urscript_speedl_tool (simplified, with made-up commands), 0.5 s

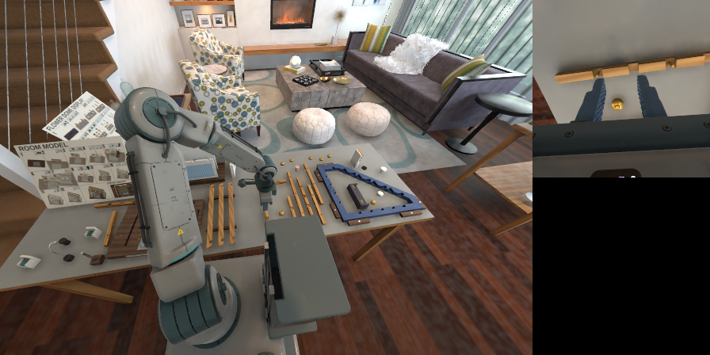R -6 660 428, 0 100 0, -11 0 99, 37. Base. Head -97 49. Camera 738, 0 75 66, 100 0 0

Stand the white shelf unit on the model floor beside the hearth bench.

speedl(in_tool([0.000, 0.000, 0.000, 0.00, 0.00, 0.00]), a=5)
rq_move(169)
set_base([-0.323, 0.000, 0.000])
set_head([0.00, 0.00])
